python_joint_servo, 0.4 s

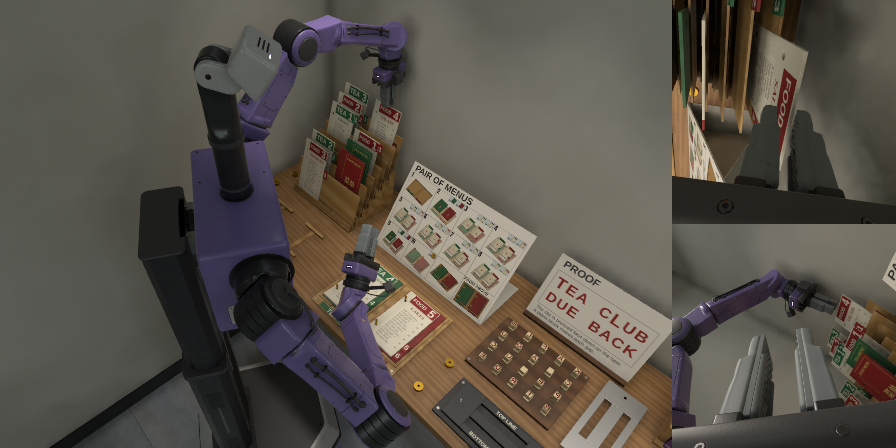R joints 47 43 78 120 89 -64 45, 360 46 280, 44 73 52, 63 15 -76, 22. L joints 146 17 -21 72 21 -80 -66, 548 490 369, 5 3 -100, 89 46 6, 13. Torso joints 832. Base. Camera 67 -757 1177, 17 68 -72, 97 -24 0
right.servo_j([0.825, 0.746, 1.366, 2.092, 1.549, -1.119, 0.782])
right.gripper.move(0.022)
left.servo_j([2.549, 0.291, -0.369, 1.253, 0.372, -1.393, -1.153])
left.gripper.move(0.013)
torso.move(0.832)
base.move(0.000, 0.000, 0.000)

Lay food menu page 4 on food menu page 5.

right.servo_j([0.825, 0.744, 1.366, 2.090, 1.548, -1.120, 0.783])
left.servo_j([2.511, 0.288, -0.378, 1.274, 0.375, -1.322, -1.194])
left.gripper.move(0.000)
